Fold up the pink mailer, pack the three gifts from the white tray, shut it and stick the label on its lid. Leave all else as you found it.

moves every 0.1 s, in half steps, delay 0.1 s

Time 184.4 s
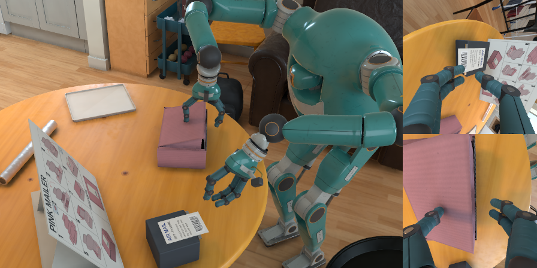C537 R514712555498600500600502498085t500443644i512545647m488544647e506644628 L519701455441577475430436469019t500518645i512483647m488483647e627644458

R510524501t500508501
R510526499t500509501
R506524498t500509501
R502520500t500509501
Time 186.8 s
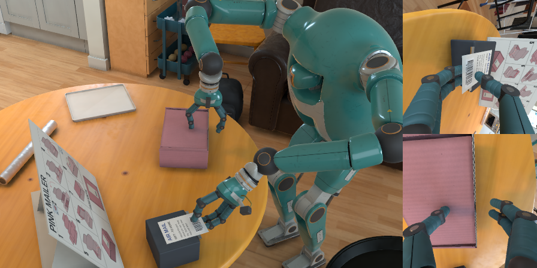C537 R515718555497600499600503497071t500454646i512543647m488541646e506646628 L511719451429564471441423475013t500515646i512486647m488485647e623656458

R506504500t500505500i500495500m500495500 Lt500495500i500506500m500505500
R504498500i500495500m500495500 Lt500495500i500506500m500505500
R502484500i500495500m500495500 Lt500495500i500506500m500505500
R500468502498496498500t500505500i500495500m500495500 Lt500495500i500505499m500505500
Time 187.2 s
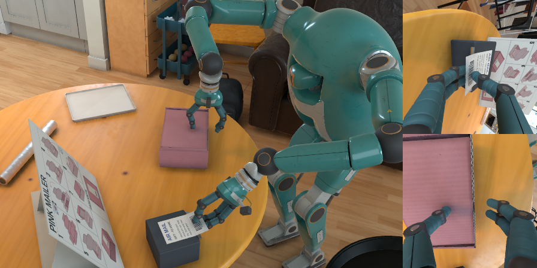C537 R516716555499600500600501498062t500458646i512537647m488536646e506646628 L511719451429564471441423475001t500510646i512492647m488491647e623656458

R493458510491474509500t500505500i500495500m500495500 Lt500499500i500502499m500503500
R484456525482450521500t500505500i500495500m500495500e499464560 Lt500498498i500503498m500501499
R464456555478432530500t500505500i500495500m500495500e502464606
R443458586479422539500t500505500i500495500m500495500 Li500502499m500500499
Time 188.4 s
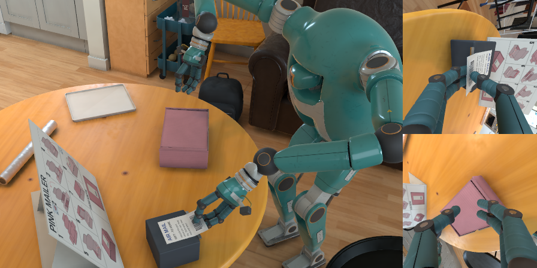C537 R495699584469588464558547567027t500475646i512520647m488519647e516637678 L511719451429564471441423475000t500509645i512493647m488492646e622656458

Rt500505500i500495500m500495500
Rt500505500i500495500m500495500
Rt500505500i500495500m500495500
Rt500505500i500495500m500495500
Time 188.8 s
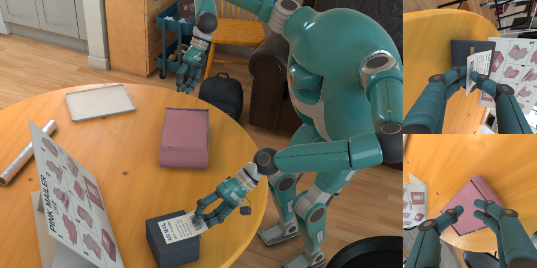C537 R495699584469588464558547567015t500481646i512514647m488513647e516637678 L511719451429564471441423475000t500509645i512493647m488492646e622656458

Rt500505500i500495500m500495500
Rt500505500i500495500m500495500
Rt500505500i500495500m500495500
Rt500505500i500495500m500495500
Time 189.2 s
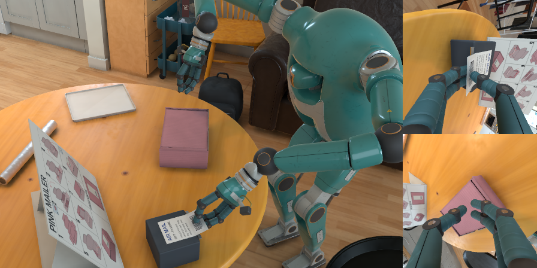C537 R495699584469588464558547567003t500487646i512508647m488507647e516637678 L511719451429564471441423475000t500509645i512493647m488492646e622656458

Rt500505500i500496500
Rt500505500 L498496500
Rt500502499i500498499m500498499 L496488500
Rt500502499i500497499m500498499 L494480498
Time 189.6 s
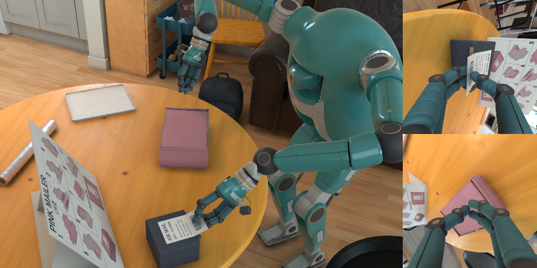C537 R495699584469588464558547567000t500493646i512505647m488504647e516637678 L511718451429564471441423475000t500509645i512493647m488493646e622656458

L494474498500500498500t500498500
L492466497500500496500
L488462495500500496500
L481454490502500494500e481468507
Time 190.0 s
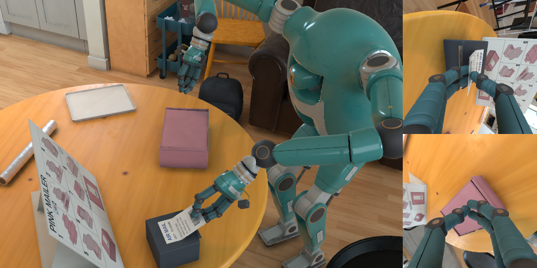C537 R495699584469588464558547567000t500493645i512503646m488503646e516637678 L509711450430566471439425475000t500508645i512494647m488492646e621652459

L477446490505500492500
L479436492503500490500
L483432493503500488500
L490428495505500490500
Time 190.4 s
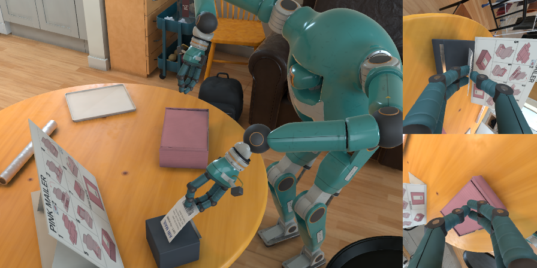C537 R495699584469588464558547567000t500493645i512503646m488503646e516637678 L505697448435571473434430473000t500508645i512494647m488492646e616645461

L496434500505500492500
L500454506502504494500
L499480518500510496500
L499496534500512498500
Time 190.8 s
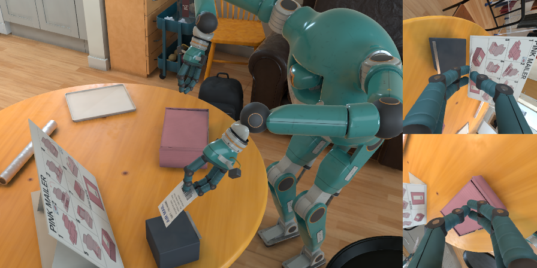C537 R495699584469588464558547567000t500493645i512503646m488503646e516637678 L504687450438575477430434474000t500508645i512494647m488492646e615641462

L500496554500512500500
L498496572500512500500e496486504
L499496588500512500500
L498498602500512500500
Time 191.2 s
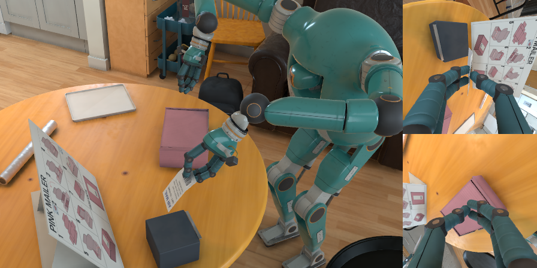C537 R495699584469588464558547567000t500493645i512503646m488503646e516637678 L504686466436575483428434481000t500508645i512494647m488492646e615639462

R500502500 L499498614500512500500
L499498622502512500500
L500498628502512500500e463492517
L500498632500512500500e452490524
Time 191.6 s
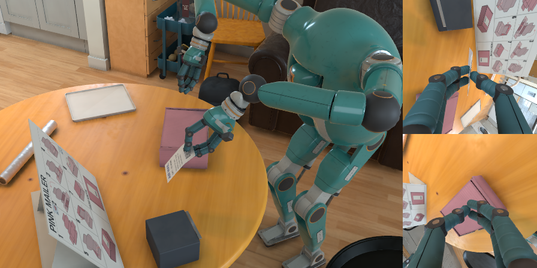C537 R495699584469588465558547567000t500493645i512503646m488503646e516637678 L504686492434575489426433487000t500508645i512494647m488492646e609638465

L500498634500514500500e443490532
L500500634500514500500e441492536
L500500630500512500500e437496541
L500500626502512500500e438494545
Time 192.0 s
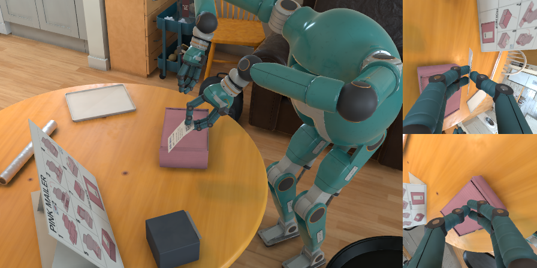C537 R495699584469588464558547567000t500493645i512503646m488503646e516637678 L504686522434575495426433495000t500508645i512494647m488492646e595636473

L501500620502512500500
L501502612500512500500
L502510604500510500500
L501522594
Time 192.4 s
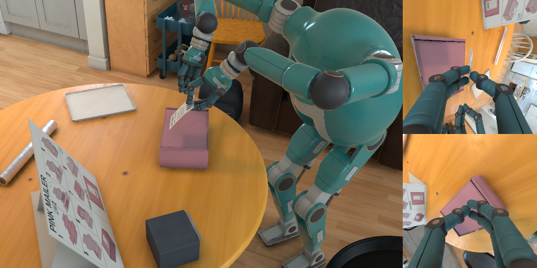C537 R495699584469588465558547567000t500493645i512503646m488503646e516637678 L504687547433575501425433501000t500508645i512494647m488492646e582636484

L502536582e449514558
L502532556
L500514528
L499506508
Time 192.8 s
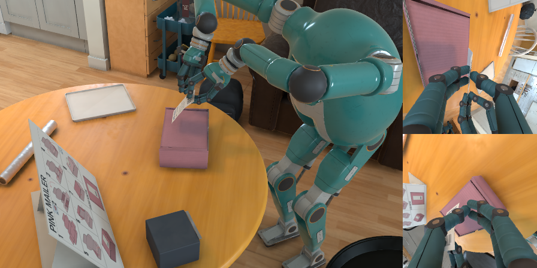C537 R495699584469588464558547567000t500493645i512503646m488503646e516637678 L504693560433575501425433501000t500508645i512494647m488492646e575638493

L500502500
hold
hold
L500528500
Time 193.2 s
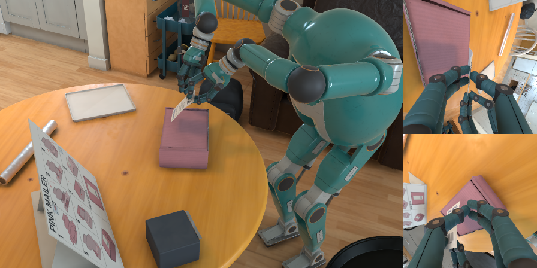C537 R495699584469588464558547567000t500493645i512503646m488503646e516637678 L504693560433575501425433501000t500508645i512494647m488492646e575639493

L502554500
L506556500
R496502494 L510542499500500502500
R482514469e482502467 L514536499
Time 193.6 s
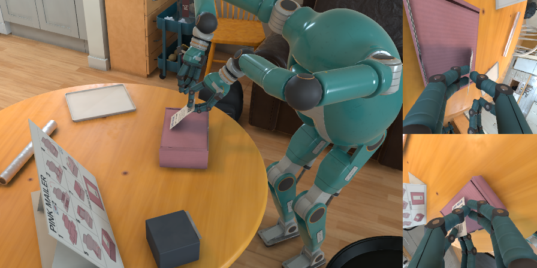C537 R495699583469588464558547567000t500493645i512503646m488503646e515638677 L505704560433574501426433501000t500508645i512494647m488492646e574646492

R466530441 L516532499
R463536429 L516532499
R469540433 L514532499e500512498
R480538444 L512526501
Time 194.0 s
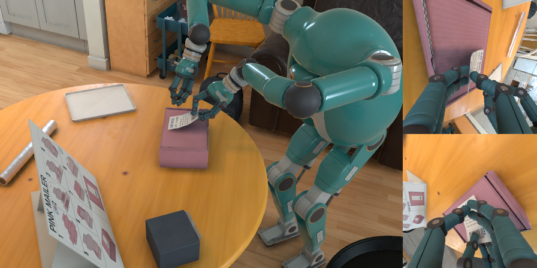C537 R488706569469588465558547567000t500493645i512503646m488503646e509642663 L508711560433574501426433501000t500508645i512494647m488492646e574650492

R490536453 L510520501
R499534462 L506514500
R506530470
R505518484
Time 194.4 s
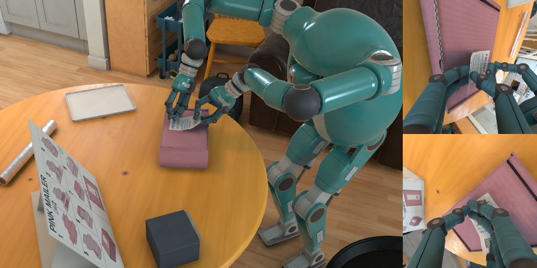C537 R487714560469588465558547567000t500493645i512503646m488503646e506647654 L510714560433574501426433501000t500508645i512494647m488492646e574652492

hold
R500500500
hold
hold
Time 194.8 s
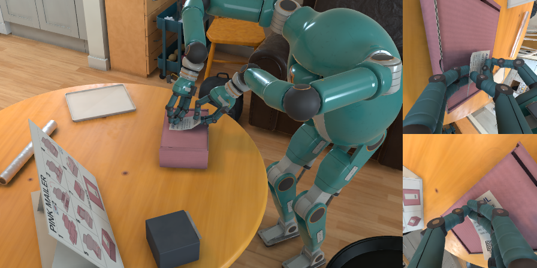C537 R487715560469588464558547566000t500493645i512503646m488503646e506647653 L510714560433574501426433501000t500508645i512494647m488492646e574652492

R500502500
R500506500
R500508500
R500508500
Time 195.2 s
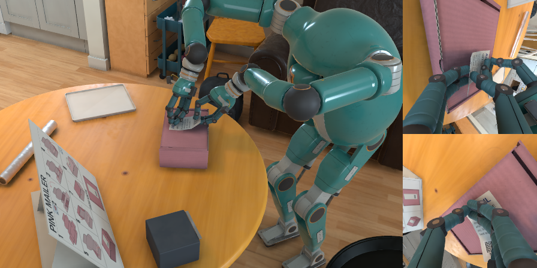C537 R487716560469588464558547566000t500493645i512503646m488503646e506648653 L510714560433574501426433501000t500508645i512494647m488492646e574652492

R500508500
R500508500
R500508500
R500508500
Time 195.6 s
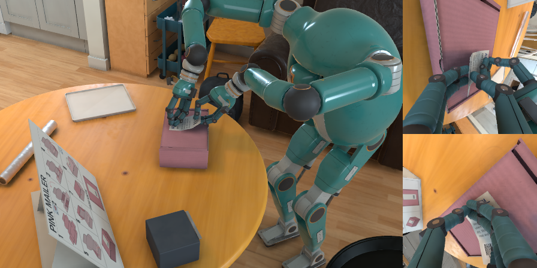C537 R487717560469588464558547566000t500492645i512502646m488503646e506649653 L510714560433574501426433501000t500508645i512493647m488492646e574652492

R502508500
R504506500
R506508500
R506508498
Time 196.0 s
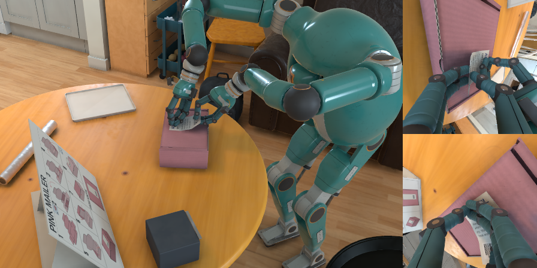C537 R488717560468588464558548566000t500492645i512501645m488501645e506649653 L510714560433574501426433501000t500508645i512493647m488492646e574652492

R506506498
Ri500502501
hold
hold
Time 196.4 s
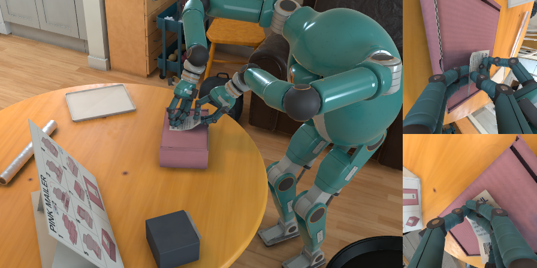C537 R488717560468588464558548566000t500492645i512501645m488501645e506649653 L510714560433574501426433501000t500508645i512493647m488492646e574652492

Lt500499500i500501500
R502508500 Lt500499500i500501500
Lt500502500i500498500m500498500
Lt500503500i500497500m500497500
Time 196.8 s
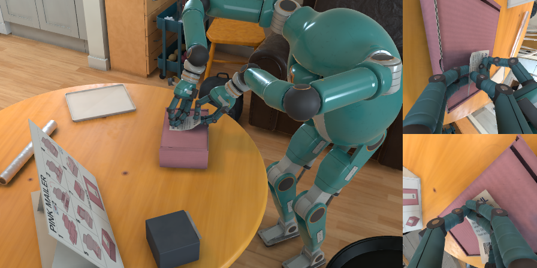C537 R488717560468588464558548566000t500492645i512500645m488501645e506649653 L510714560433574501426433501000t500509645i512493647m488492646e574652492

Lt500505500i500495500m500495500
Lt500508500i500490500m500492500
Lt500515500i500480499m500484500
Lt500515500i500477498m500484500
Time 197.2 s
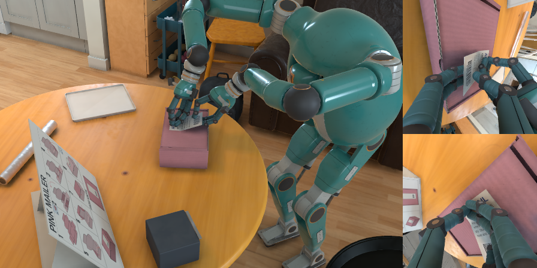C537 R488717560469588464558548566000t500492645i512500645m488501645e506649653 L509714560433574501426433501018t500518646i512483647m488483646e574652492

Li500479498
Li500485498m500494500
Lt500502500i500489499
Li500494500m500497500
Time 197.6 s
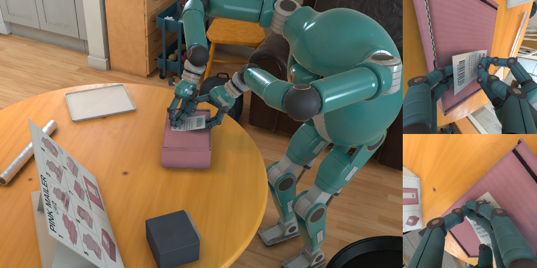C537 R489717559469588464558548566000t500492645i512501645m488501645e506649653 L509713560433574501426433501042t500528646i512467644m488472646e574651492

R498510502 Li500497501
Li500498502
L508504501i500499502m500501500
L522506500i500500502m500502500
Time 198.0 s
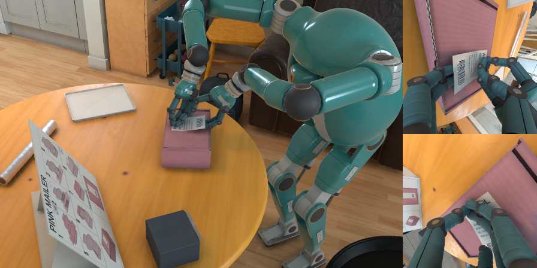C537 R489717559469588464558548566000t500492645i512500645m488501645e506649653 L510713560433574501426433501043t500529646i512468646m488470646e574651491

L534504499500500498500i500500502
L542500499500500494500i500499502
L537490483501500488500i500498501
L524478454499498484500e531462464
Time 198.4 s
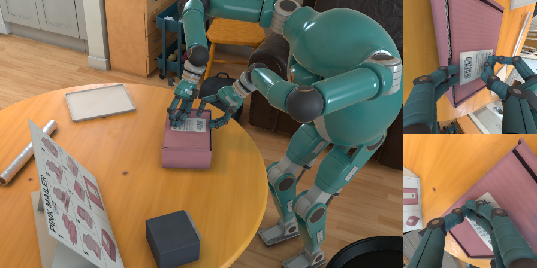C537 R489717559469588464558548566000t500492645i512500645m488501645e506649653 L518713559436577502423436502040t500529646i512470647m488472646e576650488

L492472427499498482500i500501500e539454459
L460476419500500480500i500502499
L437490427499500482500i500503499
L426510446499500488500
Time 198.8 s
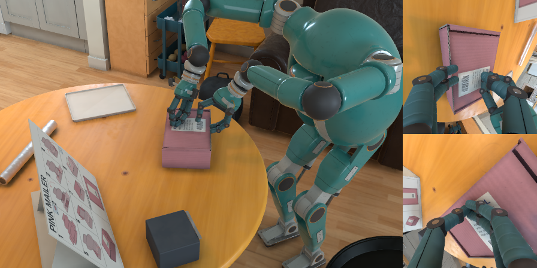C537 R489717559469588464558548566000t500492645i512500645m488501645e506649653 L512708543447585501415447501040t500529646i512471647m488472646e583643481

L440528469501500492500
L471532488
L494526498
L500520500e498504502
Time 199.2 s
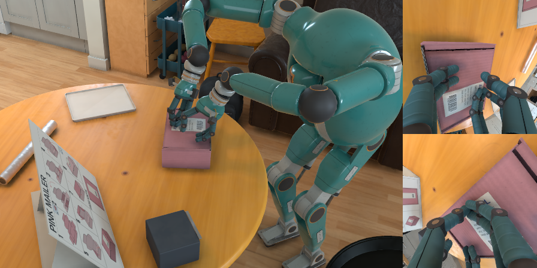C537 R489717559469588464558548566000t500492645i512500645m488501645e506649653 L504714539450587501413450501040t500529646i512472647m488472646e581647483

L500514500
hold
Lm500499501
Li500498501
Li500497501
R504510502 Lm500497501
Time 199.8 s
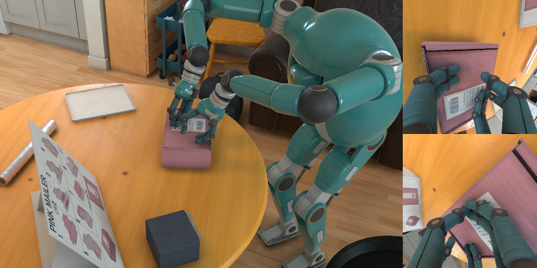C537 R489717559469588464558548566000t500492645i512500645m488501645e506649653 L505715539450587501413450501037t500529646i512474646m488474646e581647483

R516510503 Li500496501m500497502
R530508502 Lm500496502
R538508501 Li500496502
R544510499 Li500495502
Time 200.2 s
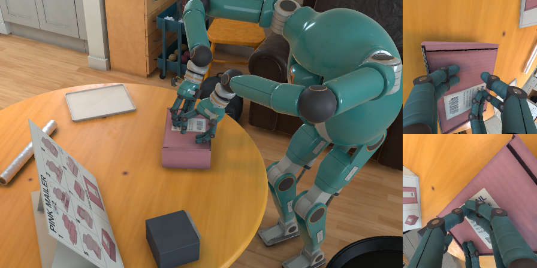C537 R493717560468588464558548566000t500492645i512500645m488500645e506649653 L505715539450587501413450501038t500529646i512474646m488474646e581647483

R546508500
R546508500 Li500495501m500496501
R544510499 Lm500495501
R542508499 Li500495501
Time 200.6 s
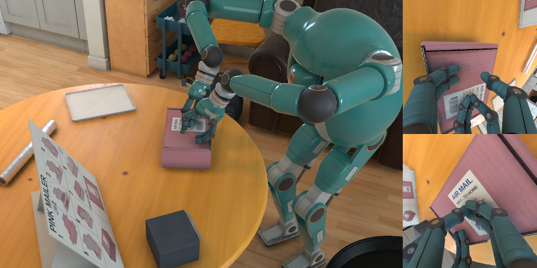C537 R502718560468588464558548566000t500491646i512500645m488500645e505650651 L504715539450587501413450501038t500529646i512473647m488473647e581647483

R536508499
R530508500 Li500495501
R524508500 Li500494501m500495501
R516508499
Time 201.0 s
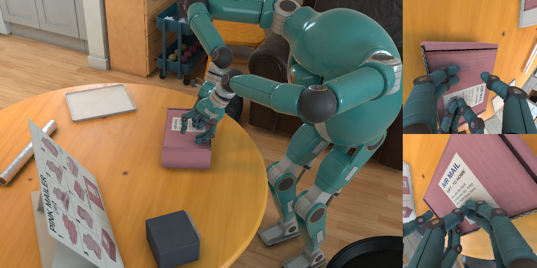C537 R509718559468588464558548566000t500491646i512500645m488500645e505651649 L504715539450587501413450501039t500529646i512473647m488473647e581647483

Lm500495501
hold
Lm500495501
hold
R502496500t500501500i500505502m500504502
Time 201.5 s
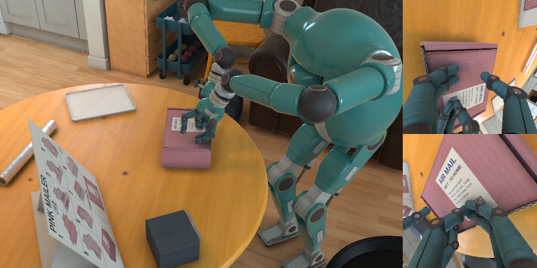C537 R510718559468588464558548566000t500491646i512500645m488500645e505651649 L504715539450587501413450501039t500529646i512473647m488473647e581647483

R502476500t500492500i500514502m500514502 Li500494501
R499458518t500483500i500518501m500522501 L500496500
R496450548t500481500i500523500m500523500 L500474500
R489452587e527454596 L502460498500498498500
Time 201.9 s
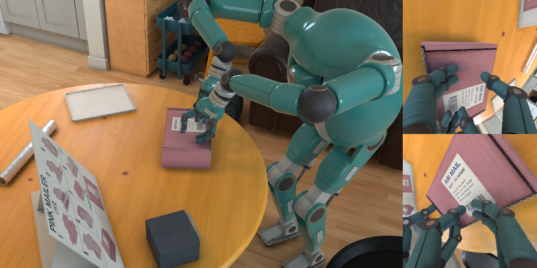C537 R510710564469588464558547566024t500477646i512517646m488520647e506647655 L504712539450587501413450501043t500529646i512468647m488469647e581646483

R483454621 L506462494500494494500i500501500m500502500
R472462630505504492500 L515470483503490490500i500504499m500504499
R459472619515514483500 L529476466503486486500
R444480602522520478500 L546480447503486484500i500503499
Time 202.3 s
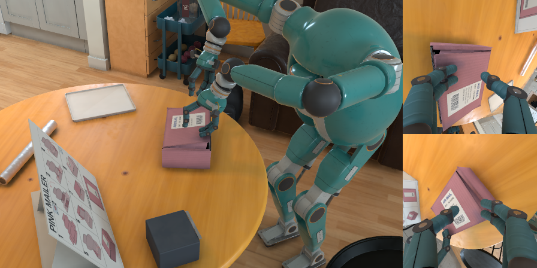C537 R504702591472591470563541566039t500471646i512528646m488528646e518638682 L508705535456590499410456494041t500529646i512470647m488471647e584641481

R433486589524524474500 L561482430503486484500i500502500
R445492568522520478500 L577484416503484486500e572478447
R469496538513512489500 L590488401501484486500e593476441
R487500515506506496500 L592490401501488486500e598482445
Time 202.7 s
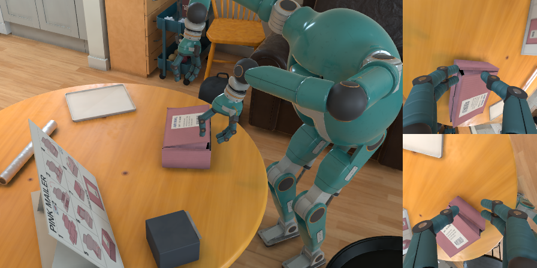C537 R494700606483598486577522560039t500471646i512528646m488528646e521636686 L525702517466594497408466483040t500529646i512472647m488472647e600636470

L579494416501490488500
L566496429501492490500
L563498433501492492500
L563498431501492492500
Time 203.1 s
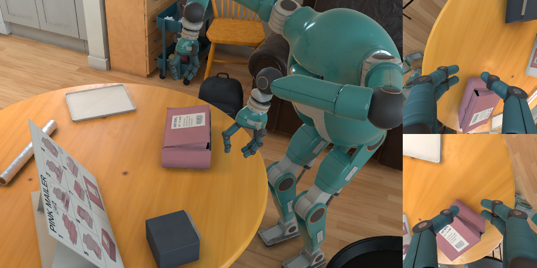C537 R493700607484598487577521560039t500471646i512528646m488528646e521636686 L541700500473596495407473476040t500529646i512472647m488472647e619635462

L565498431501494492500
L565498431499494492500
L566500429499494492500
L553500442500494494500
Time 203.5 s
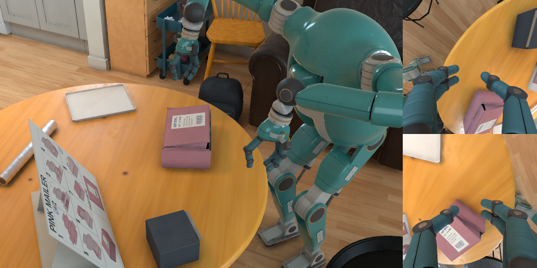C537 R493700607483598487577521560039t500471646i512528646m488528646e521636686 L556700484478597494407478472040t500529646i512472647m488472647e637635459

L535500463
L517500481500498498500
L505500492
L500500498
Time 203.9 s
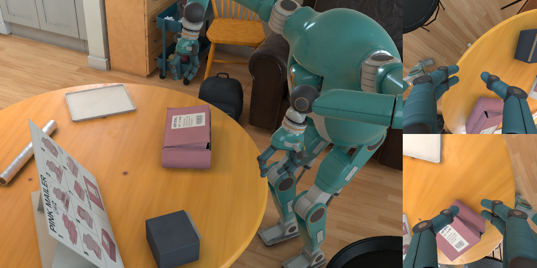C537 R493700607483598487577521560039t500471646i512528646m488528646e521636686 L561700479480598494407479470040t500529646i512472647m488472647e643635459

hold
hold
hold
R513500467498498502500
R523500434496494504500e471500456
